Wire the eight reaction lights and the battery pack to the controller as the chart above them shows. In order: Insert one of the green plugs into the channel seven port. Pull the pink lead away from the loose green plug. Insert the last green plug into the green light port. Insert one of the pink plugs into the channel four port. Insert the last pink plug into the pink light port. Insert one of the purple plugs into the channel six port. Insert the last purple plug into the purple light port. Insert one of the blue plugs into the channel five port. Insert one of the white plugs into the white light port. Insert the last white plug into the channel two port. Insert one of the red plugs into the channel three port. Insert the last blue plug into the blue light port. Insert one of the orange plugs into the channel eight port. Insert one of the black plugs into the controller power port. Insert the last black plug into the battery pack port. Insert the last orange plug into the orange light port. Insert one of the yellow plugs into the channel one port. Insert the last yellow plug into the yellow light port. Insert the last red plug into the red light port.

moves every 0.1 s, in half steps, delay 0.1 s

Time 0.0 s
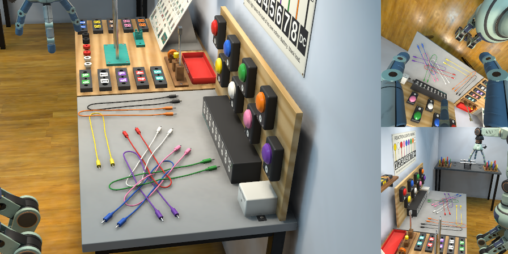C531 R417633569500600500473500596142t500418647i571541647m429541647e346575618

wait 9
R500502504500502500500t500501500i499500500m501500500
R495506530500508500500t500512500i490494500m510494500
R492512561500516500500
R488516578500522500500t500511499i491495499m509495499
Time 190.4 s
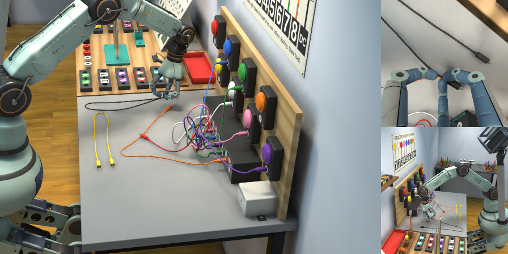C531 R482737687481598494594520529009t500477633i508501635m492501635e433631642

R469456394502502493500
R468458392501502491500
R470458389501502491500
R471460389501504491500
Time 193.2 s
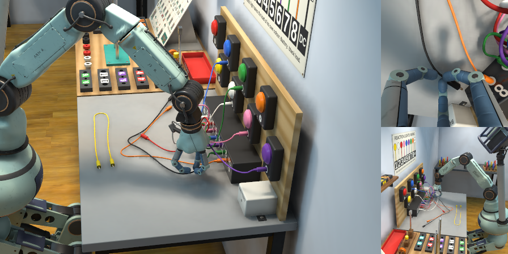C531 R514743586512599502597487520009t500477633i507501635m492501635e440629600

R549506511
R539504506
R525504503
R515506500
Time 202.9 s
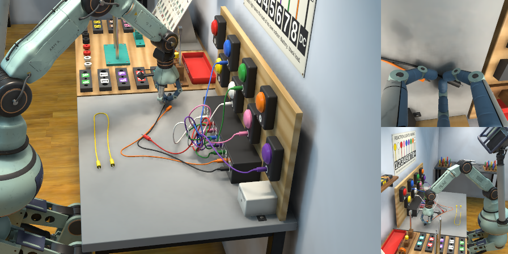C531 R484744700505599512533487593010t500477633i508501635m492501635e430630645

R472434423501502502500
R470434407499510503500
R469438398498516501500
R467442395498522501500
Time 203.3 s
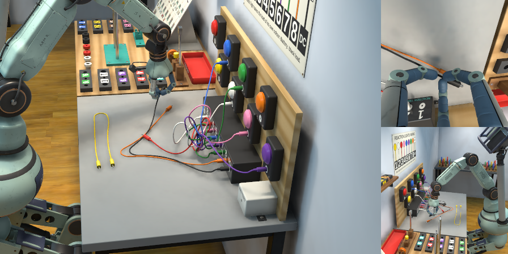C531 R477730681505599512539487591010t500477633i508501635m492501635e419616631

R468442392498524501500
R473448392499524503500
R476454389499524503500
R484466384498524501500
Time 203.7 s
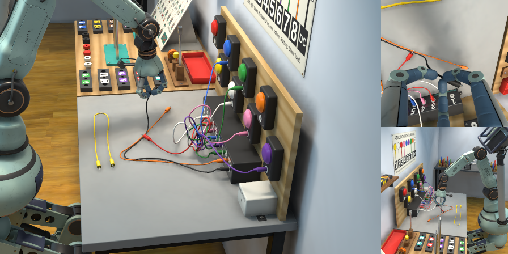C531 R471719658507599511555487582010t500477633i508501635m492501635e405606618

R496476379498524501500
R506490379498524501500
R513502375498524501500
R517508373498524501500
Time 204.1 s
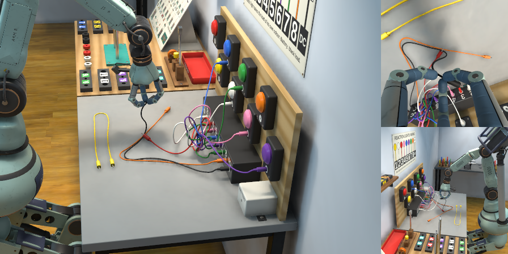C531 R472716632509599510569487571010t500477633i508500635m492501635e398603612

R518510375496524501500
R518510377496524501500
R518510377497524499500
R518510377497524499500
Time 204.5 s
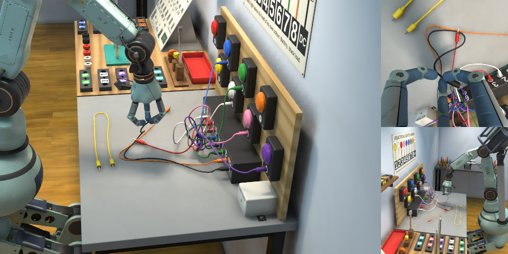C531 R476718605510599508581487558010t500477633i508500635m492501635e401604610

R518510377498524501500
R518512377498524501500
R521514378497524499500
R531518381497524499500
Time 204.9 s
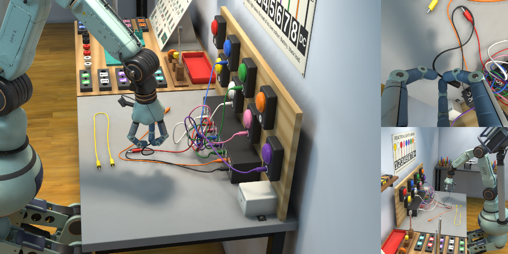C531 R480720579511599507589487543010t500477633i508500635m492501635e409607604

R544524386498524501500
R563536402498524501500
R582548423497522499500
R596554443497520499500
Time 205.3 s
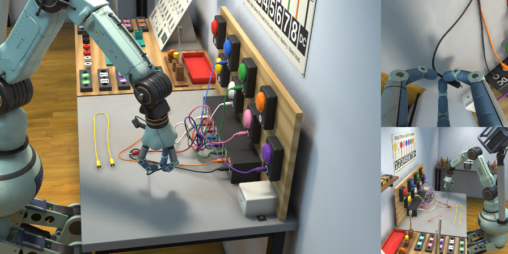C531 R493728559511599504596488527010t500477633i508500635m492501635e424617592

R604556459497516499500
R608556473
R611552482
R598540492
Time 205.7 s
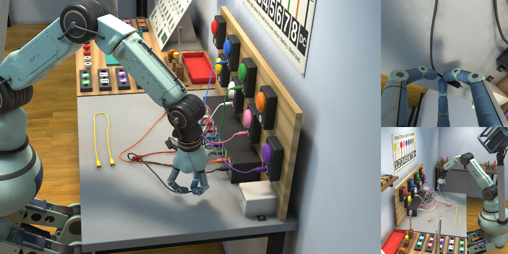C531 R515739552511599503597489520010t500477633i508500635m492501635e441634585

R582530500
R556518506
R534510506
R516504502
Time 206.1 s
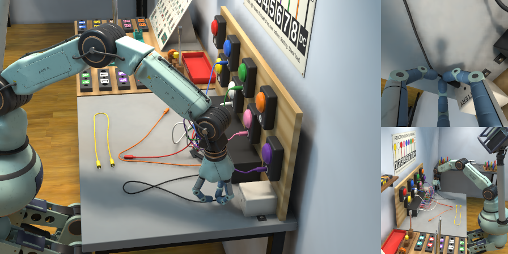C531 R528743553511599503597488520010t500477633i508500635m492501635e448645583

hold
R503500501
hold
hold
R503502497
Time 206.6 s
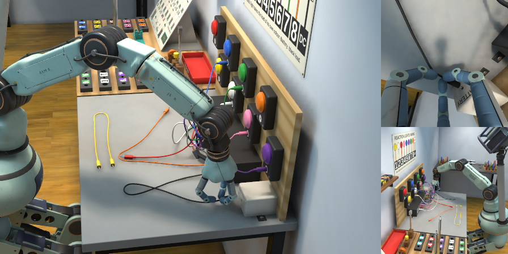C531 R529743553512599503597488520010t500477633i508500635m492501635e449646583

R507504495
R510506494
R509508494
R507506495
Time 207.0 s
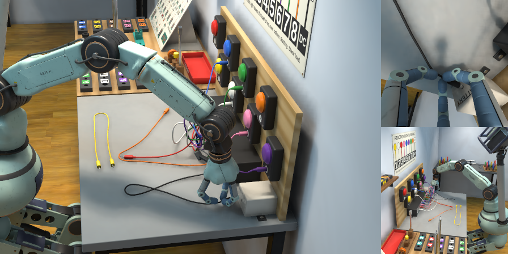C531 R531745552512599503597488520010t500477633i508500635m492501635e450648582

R506502498
R507506497
R511510496
R513510495
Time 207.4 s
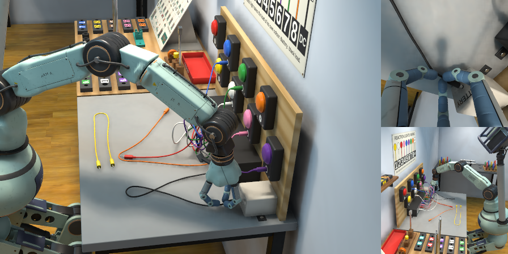C531 R533746551512599503597488520010t500477633i508500635m492501635e451651581

R511508496
R508502499
R506494504
R505488507
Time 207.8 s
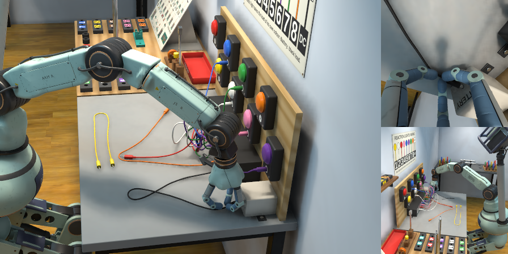C531 R534746550512599503597488520010t500477633i508498635m492499635e452653581

R503486507
R502486506502500493500
R501488504504500483500
R508490503506500472500
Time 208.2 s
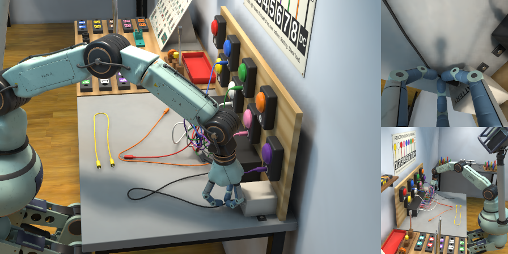C531 R534744552517598504596482520011t500476633i508498635m492498635e450649581

R515494505506500466500
R521496505508500460500
R526494505508500460500m512503494
R527494504503502475500i489505495m511505495
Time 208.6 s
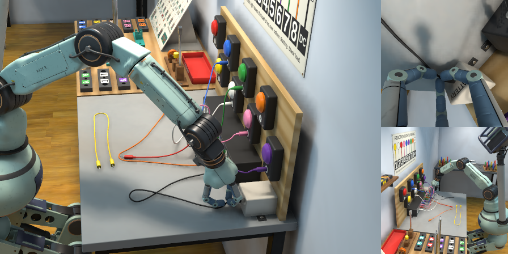C531 R537744552542590510589457518014t500475634i508495633m491494633e445642581

R527494504500502489500
R526494507i488506495m512506495
hold
hold
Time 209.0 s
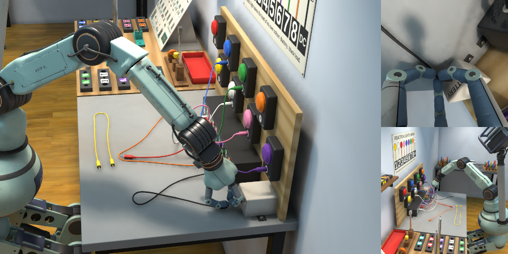C531 R538744553545589509587454517019t500473634i508490631m491490631e446642581

hold
R504494500
R490496497
R486498497
R486498497
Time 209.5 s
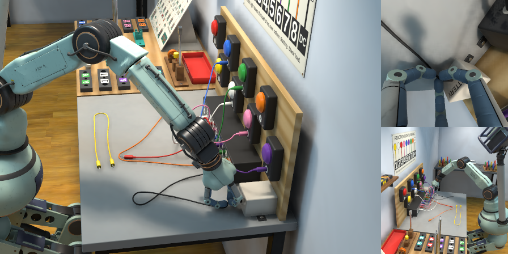C531 R537744552546589509587453517013t500475633i508496634m491495634e444640581

hold
R496498500
hold
hold
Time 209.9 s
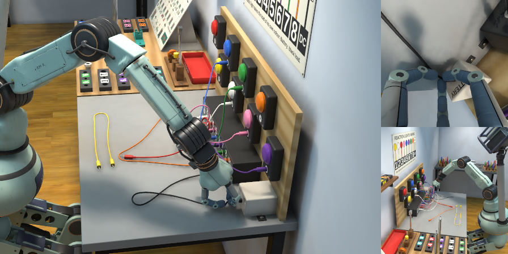C531 R535744552546588509587453517010t500478632i508500636m491499635e444639581

Rt500506500i502506496m498506496
R497496499t500501500i515513495m485513496
R499494498t500499500i517515495m484514495
R500492500i513511498m488511499
R496484500t500498500i503503501m497503501
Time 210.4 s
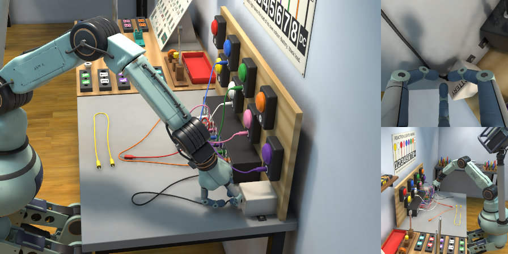C531 R535743552546588509587453517030t500478633i520512631m479511631e443639581

R486476497t500499500i498498502m502499502
R467472493
R447474491i498498501
R430478487
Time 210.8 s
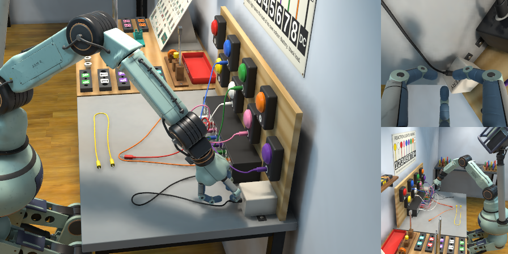C531 R530738551546588509587453517031t500477633i521512632m479512632e438632582

R417482485
R408476502501496502500
R406470522500492504500
R404468546498484507500
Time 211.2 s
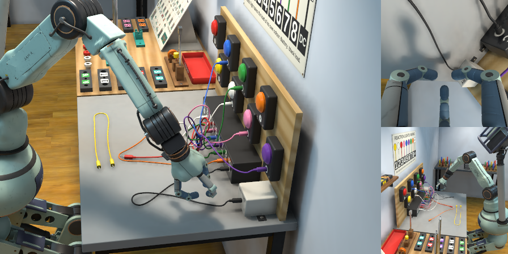C531 R512733550546588510586453519030t500477633i520512633m480511632e428621585

R404468563497474510500
R417472584498470511500
R432478602496470512500
R451484616496470512500
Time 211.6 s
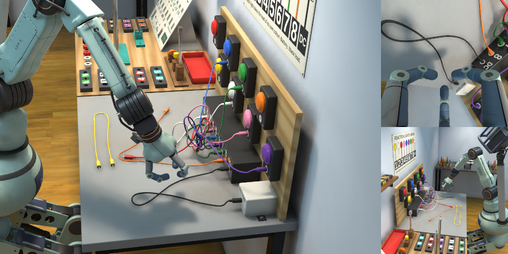C531 R492726565539591515584459535030t500477633i520512633m480511632e415611596

R463488624496470512500
R470490626496470512500
R472490627495470510500
R472490627495470510500
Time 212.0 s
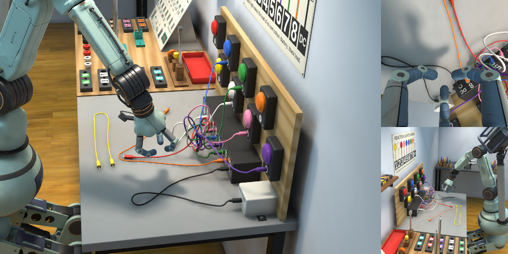C531 R484724591528594519577467554030t500477633i520512633m480511632e406606606

R472490625495470509500
R473490629493470509500
R475492628493470509500
R482496629494470507500
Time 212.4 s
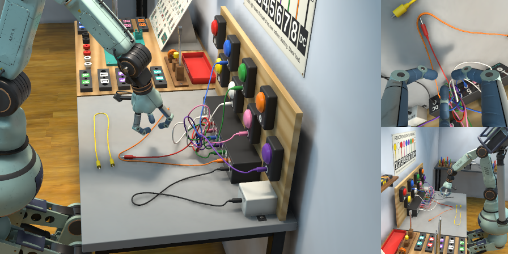C531 R477722618517597518565475572030t500477633i520512633m480511632e401604611

R488498629494470507500
R498504632494470507500
R509510632494472507500
R521516629493472505500
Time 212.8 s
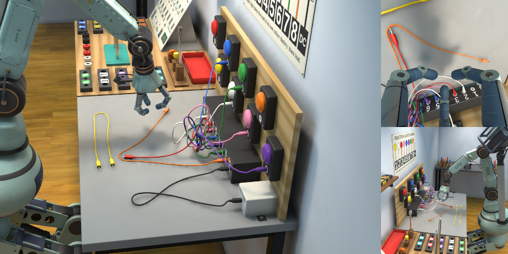C531 R474722646509598515549483585030t500477633i520512633m480511632e406606616

R529520624493472505500
R530524615495482504500
R525524597
R520522572
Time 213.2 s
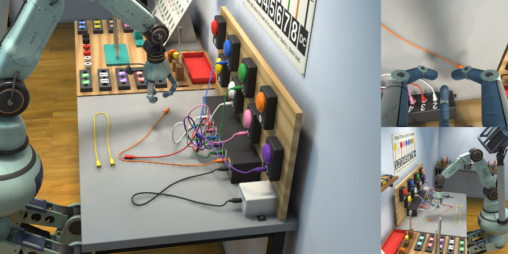C531 R480727671504599510536489593030t500477633i520512633m480511632e419615628

R514520546
R507512523
R503504507
hold
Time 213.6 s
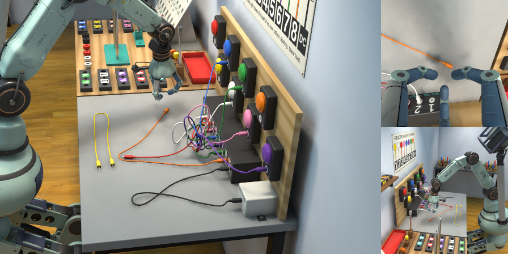C531 R482730679504599511536489593030t500477633i520512633m480511632e422618631

hold
R500522500502498499500
R502546499
R502562499
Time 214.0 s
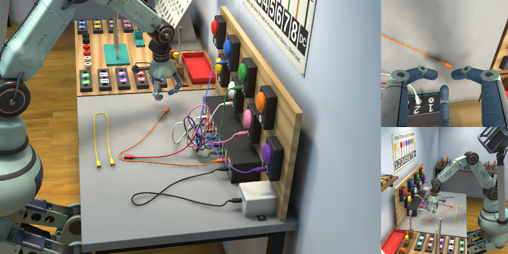C531 R482733679504599512535488593030t500477633i520512633m480511632e424619632

R502564499499500498500
R502558499
R502548499
R499536498
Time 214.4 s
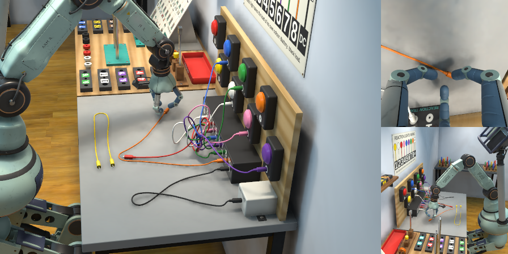C531 R483746679505599511535488593030t500477633i520512633m480511632e429625635

R500524500
R500512500
hold
hold
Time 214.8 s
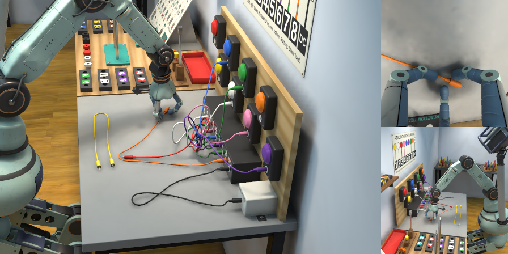C531 R483750679505599511535488593029t500478631i520512633m480511632e430626636

Rt500499502
hold
Ri492496502m508496502
hold
Ri492495502m508496502
Rt500499502i491494499m509495499
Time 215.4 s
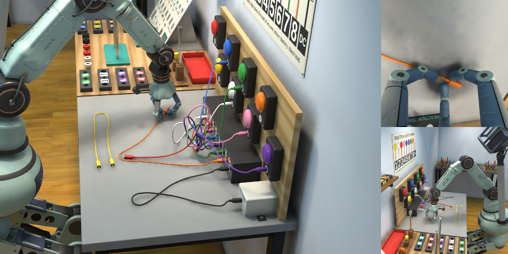C531 R483750679505599511535488593019t500478631i513508635m487508635e430626636

Ri490494497m510494497
Ri489494496m510494496
Ri489494495m511494496
Ri488495493m512495494
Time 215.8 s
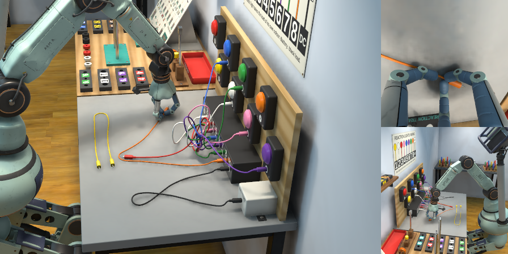C531 R483750679505599511535488593010t500478632i508503635m492503635e430626636

Ri489496493
hold
Ri488497493
hold
hold
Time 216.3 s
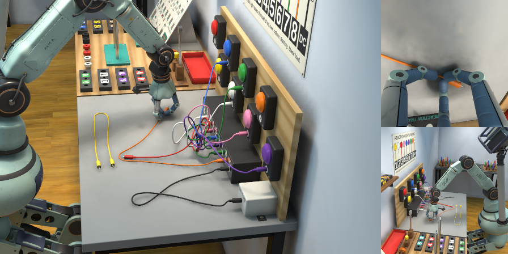C531 R483750679505599511535488593010t500477632i508502636m492503636e430626636

R500500500
R499490498
R493470494
R488446485
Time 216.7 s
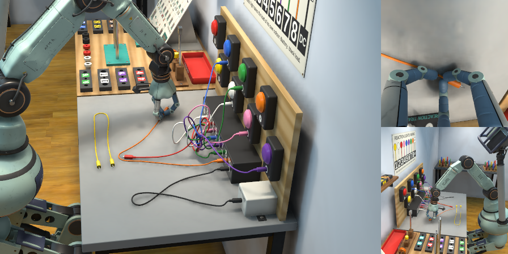C531 R482748679505599511535488593010t500477633i507501636m492501636e428624635

R482420471
R480406454502504499500
R480398443502514499500
R480396437501522502500
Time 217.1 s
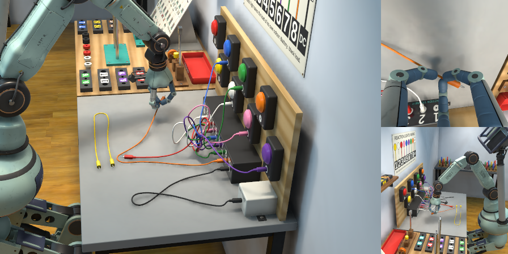C531 R479730671506599512537486592010t500477633i507501635m492501636e416612625

R481398434501524502500
R484398431500526500500
R488404421500528500500
R497416411500528500500
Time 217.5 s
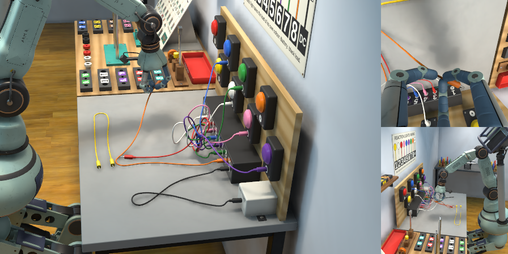C531 R475708657509599512553485583010t500477633i507501635m492501636e399604614

R508434400501528502500
R519452389500526500500
R529468383500528500500
R533480382500528500500
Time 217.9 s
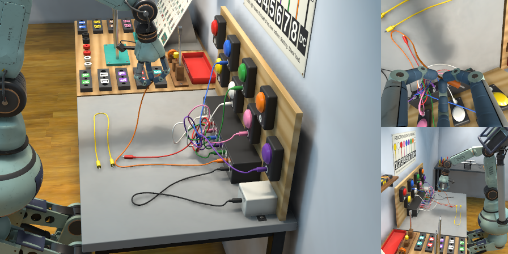C531 R478695634511599512569484571010t500477633i507501635m492501636e392601611

R535486381499528498500
R536488378499528498500
R535488381499526498500
R537488380499526498500
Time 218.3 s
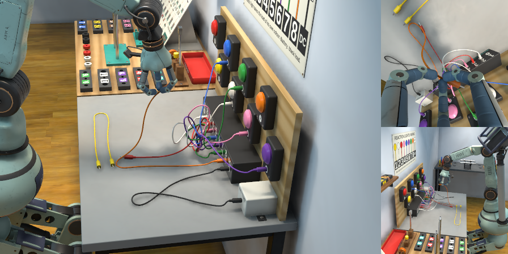C531 R485692609514598511582482555010t500477633i507501635m492501636e395602610

R539488380499528498500
R544490382497528499500
R562494394497528499500
R580500415499528498500
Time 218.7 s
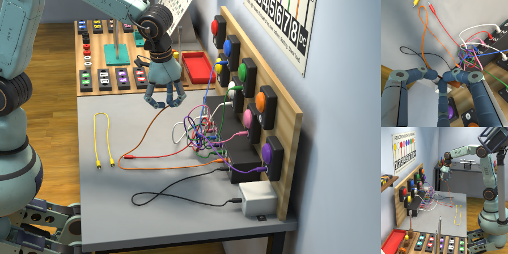C531 R494690584517598508591481537010t500477633i507501635m492501636e407606605

R603508445499526498500
R616516474499522498500
R625518496499514498500
R623518508
